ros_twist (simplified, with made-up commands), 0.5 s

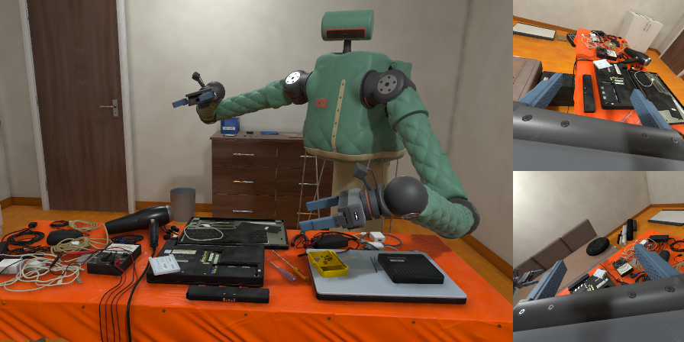R 703 -236 460, 89 43 -15, 38 -89 -24, 110. L 834 461 243, 50 -81 -31, -84 -54 5, 110. Camera 1463 961 530, -66 -71 -23, -74 68 2

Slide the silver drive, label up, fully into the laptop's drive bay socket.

right_twist: {linear: {x: 0.000, y: -0.002, z: 0.000}, angular: {x: 0.00, y: 0.00, z: 0.00}}
right_gripper: {position: 0.110}
left_twist: {linear: {x: 0.129, y: -0.235, z: -0.120}, angular: {x: 0.17, y: 0.06, z: -0.45}}
left_gripper: {position: 0.110}
